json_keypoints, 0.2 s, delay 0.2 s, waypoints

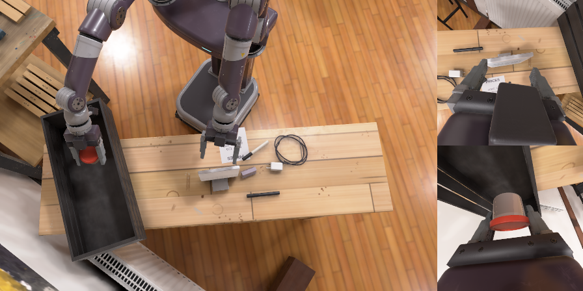R 708 4 1103, 49 36 -80, -59 81 0, 65. L 466 338 1097, 54 24 -81, 40 -92 0, 94. Camera 665 485 2194, -20 -15 -97, -56 83 -1
{"right": {"points": [648.8, -38.9, 1198.8, 732.7, -30.6, 1103.3, 682.7, 38.3, 1103.3]}, "left": {"points": [401.5, 308.8, 1193.6, 489.0, 285.5, 1096.4, 443.1, 389.8, 1096.9]}}

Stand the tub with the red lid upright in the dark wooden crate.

{"right": {"points": [671.2, -81.9, 1184.8, 752.5, -69.7, 1089.7, 708.5, -8.8, 1089.6]}, "left": {"points": [401.3, 309.2, 1193.6, 488.5, 285.4, 1096.2, 443.3, 390.1, 1097.0]}}
